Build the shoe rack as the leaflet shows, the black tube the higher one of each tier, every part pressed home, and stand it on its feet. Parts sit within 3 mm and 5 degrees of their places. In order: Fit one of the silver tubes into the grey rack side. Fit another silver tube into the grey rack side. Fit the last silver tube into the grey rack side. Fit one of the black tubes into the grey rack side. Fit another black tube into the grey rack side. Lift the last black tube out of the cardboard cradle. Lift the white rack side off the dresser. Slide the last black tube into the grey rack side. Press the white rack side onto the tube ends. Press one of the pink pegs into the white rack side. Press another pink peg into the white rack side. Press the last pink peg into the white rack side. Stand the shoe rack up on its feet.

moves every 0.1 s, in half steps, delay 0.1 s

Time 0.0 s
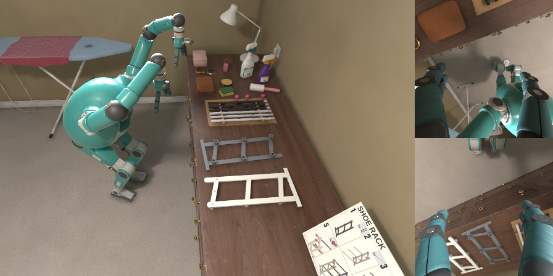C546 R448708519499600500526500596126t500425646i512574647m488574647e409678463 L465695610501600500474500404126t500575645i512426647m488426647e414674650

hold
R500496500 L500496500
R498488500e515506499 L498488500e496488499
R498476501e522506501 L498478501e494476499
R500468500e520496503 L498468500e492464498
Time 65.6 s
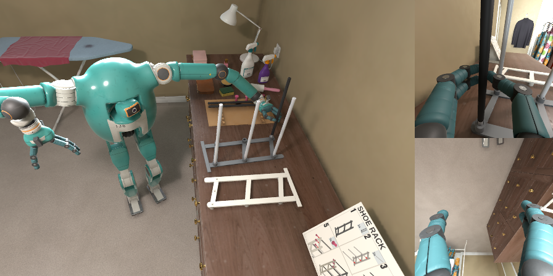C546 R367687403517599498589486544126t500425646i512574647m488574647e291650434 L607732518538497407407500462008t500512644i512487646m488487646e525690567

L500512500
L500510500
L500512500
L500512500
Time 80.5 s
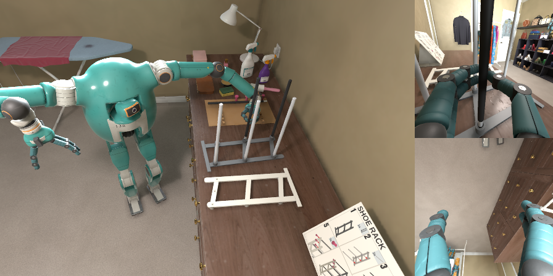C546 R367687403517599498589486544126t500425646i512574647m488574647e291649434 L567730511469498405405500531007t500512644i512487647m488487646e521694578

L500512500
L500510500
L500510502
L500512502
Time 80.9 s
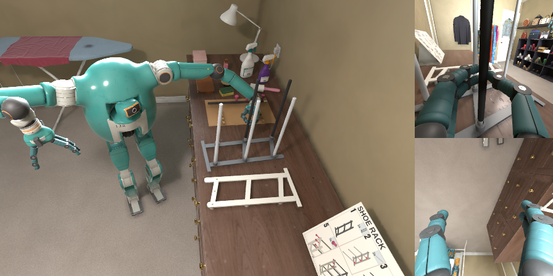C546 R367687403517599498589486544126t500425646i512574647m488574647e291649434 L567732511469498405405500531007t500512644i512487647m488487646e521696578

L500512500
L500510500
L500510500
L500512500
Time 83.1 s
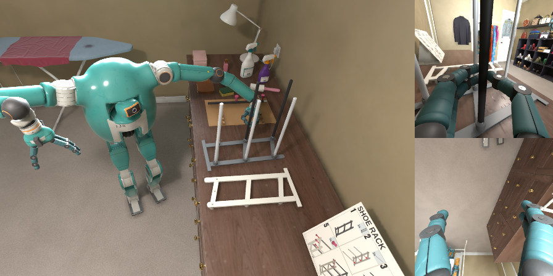C546 R367687403517599498589486544126t500425646i512574647m488574647e291650434 L568734511469496405405501531007t500511644i512487647m488487646e521700575

R500502500 L500498500
Lt500472483i500526487m500525488
Lt500490496i500509497m500509497
Lt500501500i500499500m500499500
Lt500502500i500498500m500498500
Lt500503500i500497500m500497500
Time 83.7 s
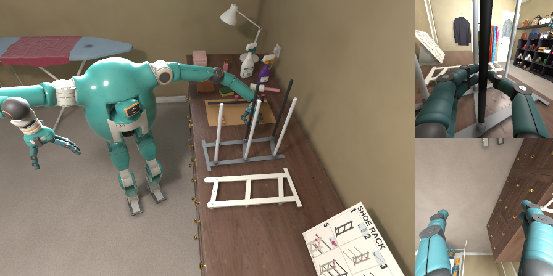C546 R367687403517599497589486544126t500425646i512574647m488574647e291650434 L568734511469496405405501531012t500514645i512485647m488485647e521700575

Lt500503500i500496500m500496500
Lt500506500i500495499m500495499
Lm500496500
Lt500504501
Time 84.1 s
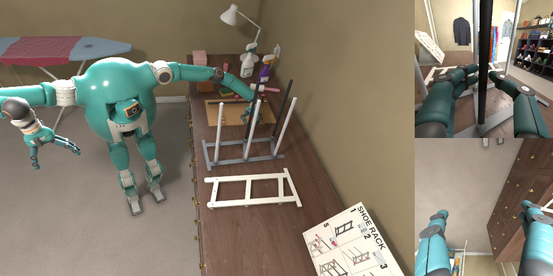C546 R367687403517599498589486544126t500425646i512574647m488574647e291650434 L568734511469496405405501531021t500519645i512481647m488481646e521700575

Li500499500
L501502504
L505502520
L509502539
L503502554505504495500
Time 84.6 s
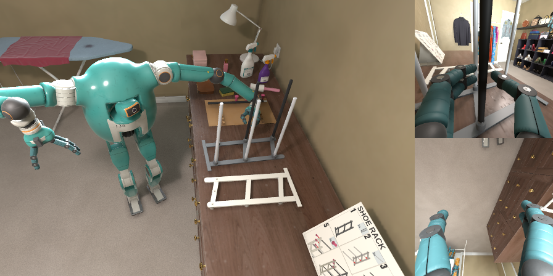C546 R367687403517599498589486544126t500425646i512574647m488574647e291650434 L569734514469496405405501531024t500521646i512480647m488480647e521702575

L489502561513508491500
L469504552520512484500
L454504538524516479500
L454502530524518479500
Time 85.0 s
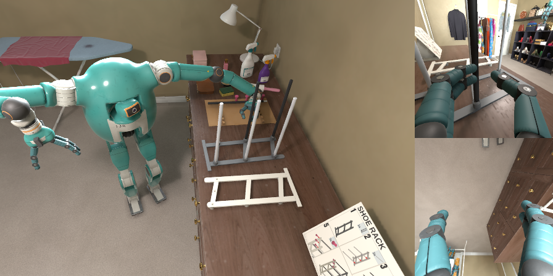C546 R367687403517599498589486544126t500425646i512574647m488574647e291650434 L565736526463509407407506537024t500521646i512480647m488480647e520692581

L462504530526520479500
L474504533526520479500
L483504535526520479500
L491504535526520479500
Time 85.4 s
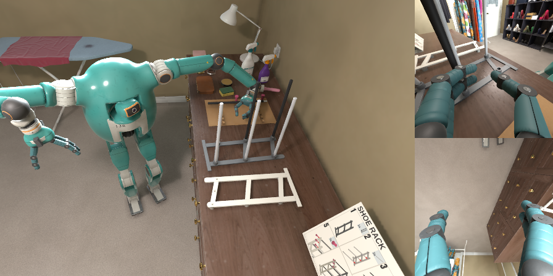C546 R367687403517599498589486544126t500425646i512574647m488574647e291650434 L557737533454532417415512552024t500521646i512480647m488480647e520679583

L497502536526520479500
L501502537526520479500
L504504536526520479500
L506506536526520479500
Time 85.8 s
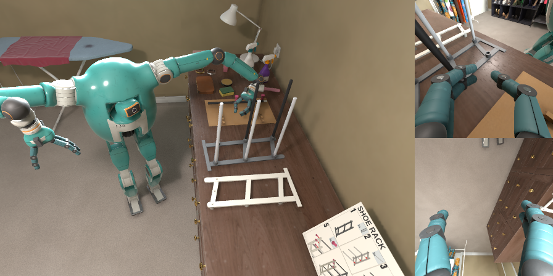C546 R367687403517599498589486544126t500425646i512574647m488574647e291650434 L557738541450555433426514566024t500521646i512480647m488480647e520671581

L506506536526520479500
L503506538526520479500
L503508538525518481500
L503510540525518481500
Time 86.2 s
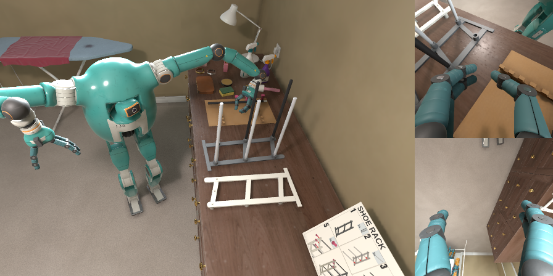C546 R367687403517599498589486544126t500425646i512574647m488574647e291650434 L558740550452574452439511578024t500521646i512480647m488480647e519664579

L501510539527520482500
L501510539527520482500
L502514542527520482500
L506516545527520482500
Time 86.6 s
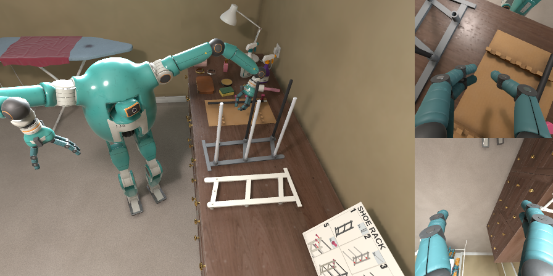C546 R367687403517599498589486544126t500425646i512574647m488574647e291650434 L559743559458587475452502588024t500521646i512480647m488480647e518656576

L509516549527520482500
L512516552527522484500
L518518554525522483500
L523518559525522483500
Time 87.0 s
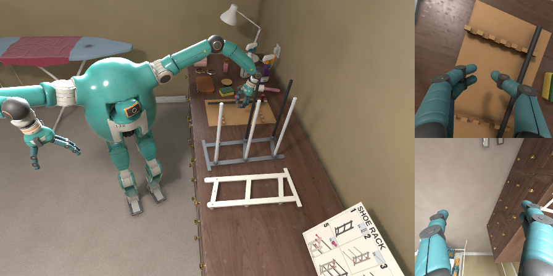C546 R367687403517599498589486544126t500425646i512574647m488574647e291650434 L562747571468595499466490593024t500521646i512480647m488480647e517652574

L526520562525522483500
L530520563523524483500
L530522563523524483500
L527518556520520484500
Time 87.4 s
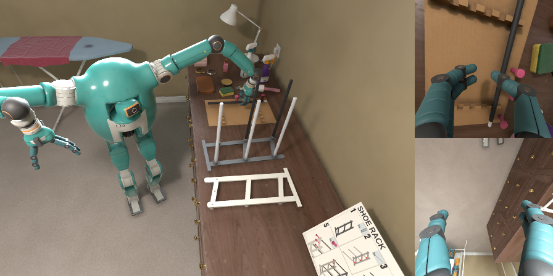C546 R367687403517599498589486544126t500425646i512574647m488574647e291650434 L568752585483596520480477595024t500521646i512480647m488480647e517653574

L523516549517516488500
L518512537513512489500
L514510528510510492500
L507504514
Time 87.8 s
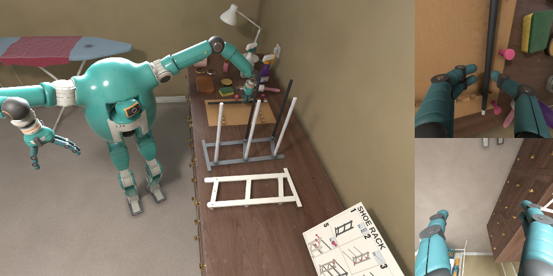C546 R367687403517599498589486544126t500425646i512574647m488574647e291650434 L573755595494594532488467594024t500521646i512480647m488480647e517654575

hold
hold
hold
L501514506500500498500
L501528513
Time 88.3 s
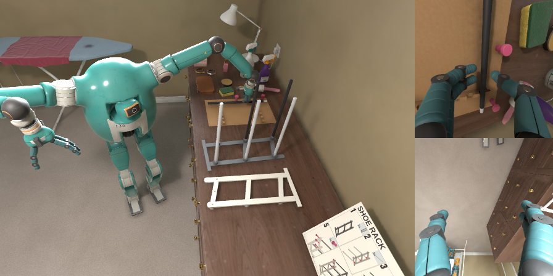C546 R367687403517599498589486544126t500425646i512574647m488574647e291650434 L574755596496594534489466593024t500521646i512480647m488480647e518655575

L500540516
L498544516
L499538512
L498526508
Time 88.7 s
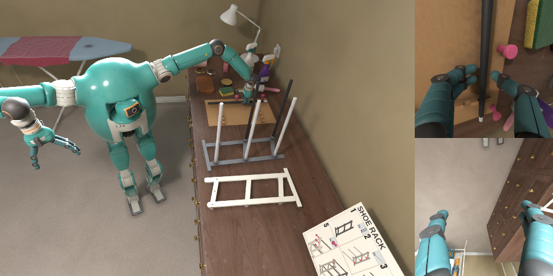C546 R367687403517599498589486544126t500425646i512574647m488574647e291650434 L574764600496594534489466593024t500521646i512480647m488480647e519662580

L499514506
hold
hold
hold
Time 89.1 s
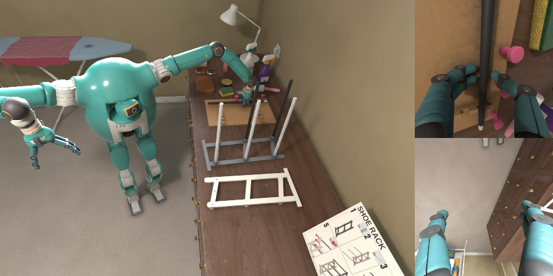C546 R367687403517599498589486544126t500425646i512574647m488574647e291650434 L574767600496594534489466593024t500521646i512480647m488480647e519664580

Lt500495500i500505500m500505500
hold
Lt500495500i500505500m500506500
Lt500495500i500505500m500506500
Lt500495500i500505500m500506500
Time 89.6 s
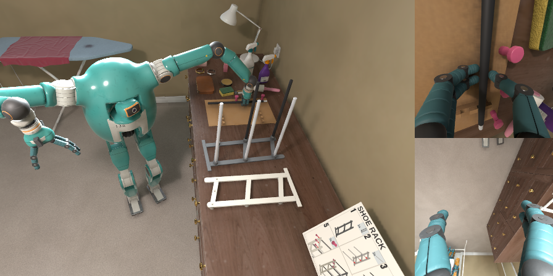C546 R367687403517599498589486544126t500425646i512574647m488574647e291650434 L574767601496594534489466593014t500516646i512485647m488485647e519664580

Lt500500499i500505500m500501500
Lt500491496i500506497m500507497
Lt500476487i500517492m500519491
Lt500463477i500527485m500529484
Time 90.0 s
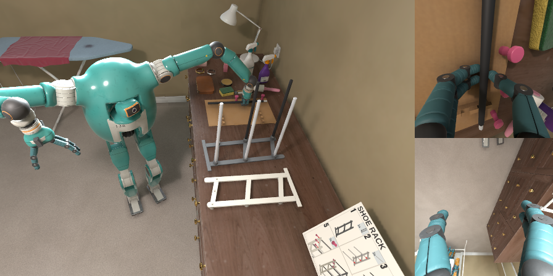C546 R367687403517599498589486544126t500425646i512574647m488574647e291650434 L574767600496594534489466593010t500514645i512487646m488487647e519664580

Lt500462474i500530483m500532482
L500488498t500464475
L500468498i500531482m500532481
L498450493500498502500t500465476
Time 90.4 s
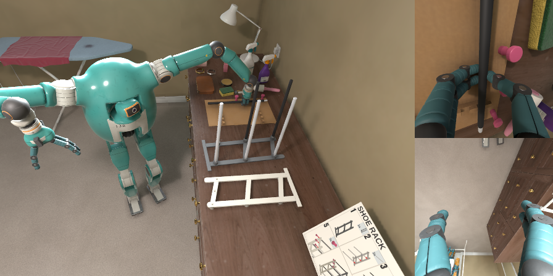C546 R367687403517599497589486544126t500425646i512574647m488574647e291650434 L574762600496594534489466593007t500511644i512487646m488487647e518661579

L492438482495496505500
L485434461488490507500
L476440439483484512500
L469446425477480517500
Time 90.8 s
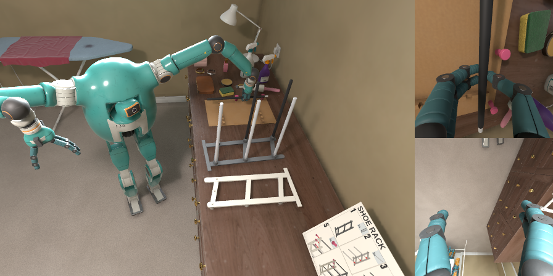C546 R367687403517599497589486544126t500425646i512574647m488574647e291650434 L570750592489596526484473595007t500511644i512487646m488487646e517650573

L468450422475478517500
L465454424475478517500
L463456425475478519500
L464458429475478519500
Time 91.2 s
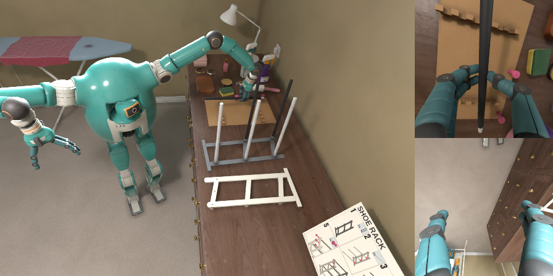C546 R367687403517599498589486544126t500425646i512574647m488574647e291650434 L562740575474596505471487595007t500511644i512487646m488487646e514644570

L465462434475478517500
L463468440475478517500
L462474445477478517500
L460480451477476517500t500466477m500533481
